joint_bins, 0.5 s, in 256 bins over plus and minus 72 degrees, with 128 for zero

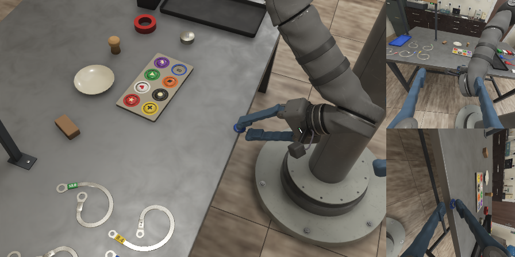R joints 73 -9 -128 78 107 -130 119, 469 -65 8, 38 -70 -61, 29 -53 79, 26. L joints 35 83 -59 131 116 -21 140, 430 184 232, 41 -79 -46, -88 -47 1, 124. Camera 920 271 776, -37 -44 -82, -77 63 1

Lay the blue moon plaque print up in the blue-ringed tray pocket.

111 113 112 95 146 92 148 53 128 128 128 128 128 128 128 255
